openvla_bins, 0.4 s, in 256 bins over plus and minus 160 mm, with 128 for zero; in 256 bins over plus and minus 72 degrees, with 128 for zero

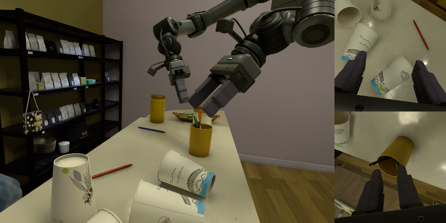R 56 -47 735, 23 93 -29, -3 30 95, 24. L 72 -14 440, -70 72 -1, -23 -22 95, 70. Base. Camera 280, 6 -98 -21

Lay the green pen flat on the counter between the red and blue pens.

129 127 133 129 125 128 66 128 128 128 128 128 128 191 128 128 128
